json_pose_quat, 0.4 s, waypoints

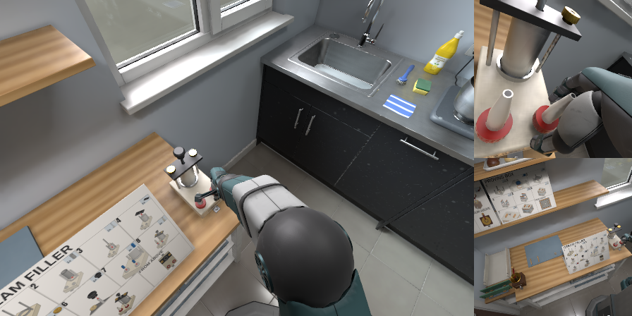R 6 628 65, -17 3 -99, 18 98 0, 60, tips 15 9 124, 21 84 125, 4 85 125. Base. Head 72 54. Camera -37 243 787, 18 55 -81, 95 -31 0
{"arm": {"position": [0.006, 0.628, 0.065], "rotation": [0.086, -0.088, -0.992, -0.007], "gripper": 0.060, "thumb": [0.015, 0.009, 0.124], "index": [0.021, 0.084, 0.125], "middle": [0.004, 0.085, 0.125]}, "base": [0.000, 0.000, 0.000], "head": [1.250, 0.948]}

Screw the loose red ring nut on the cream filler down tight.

{"arm": {"position": [0.006, 0.628, 0.132], "thumb": [0.014, 0.009, 0.124]}, "head": [1.248, 0.948]}
